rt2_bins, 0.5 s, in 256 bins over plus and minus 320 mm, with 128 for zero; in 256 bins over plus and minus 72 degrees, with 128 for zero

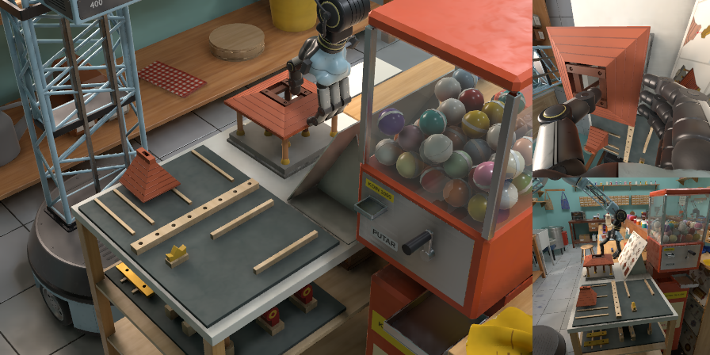R 739 126 1007, -33 -1 -94, 94 -2 -33, 66, tips 0 -46 176, 30 43 178, 0 43 178, -30 43 178. Camera 1872 -1013 2041, -59 52 -62, 68 74 -2

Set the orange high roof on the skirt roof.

0 128 128 132 128 128 128 143 128 128 128 128 128 128 128 128 128 128 128 128
